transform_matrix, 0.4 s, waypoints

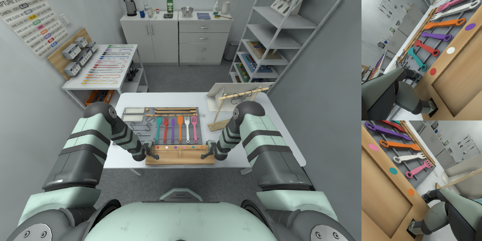R 437 -189 22, -1 0 -100, 100 2 -1, 50, tips 13 9 105, 20 72 105, 5 72 105, -8 36 47. L 431 201 25, -2 1 -100, -100 -1 2, 50, tips 13 -9 104, 20 -72 105, 6 -72 105, -9 -36 47. Base. Head 0 55. Camera 127 0 807, 57 0 -82, 0 -100 0
right matrix: -0.017 1.000 -0.014 0.437 1.000 0.017 -0.004 -0.189 -0.004 -0.014 -1.000 0.022; gripper: 0.050; thumb: 0.013 0.009 0.105; index: 0.020 0.072 0.105; middle: 0.005 0.072 0.105; ring: -0.008 0.036 0.047
left matrix: 0.009 -1.000 -0.015 0.431 -1.000 -0.009 0.011 0.201 -0.011 0.015 -1.000 0.025; gripper: 0.050; thumb: 0.013 -0.009 0.104; index: 0.020 -0.072 0.105; middle: 0.006 -0.072 0.105; ring: -0.009 -0.036 0.047
base: 0.000 0.000 0.000
head: 0.002 0.960

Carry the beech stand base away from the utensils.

right matrix: -0.017 1.000 -0.013 0.437 1.000 0.017 -0.004 -0.189 -0.004 -0.013 -1.000 0.023; gripper: 0.065; thumb: 0.013 -0.001 0.104; index: 0.020 0.078 0.105; middle: 0.006 0.080 0.105; ring: -0.008 0.035 0.051
left matrix: 0.000 -1.000 -0.016 0.431 -1.000 0.000 0.008 0.201 -0.008 0.016 -1.000 0.025; gripper: 0.065; thumb: 0.013 0.001 0.104; index: 0.020 -0.080 0.105; middle: 0.006 -0.080 0.105; ring: -0.009 -0.035 0.051
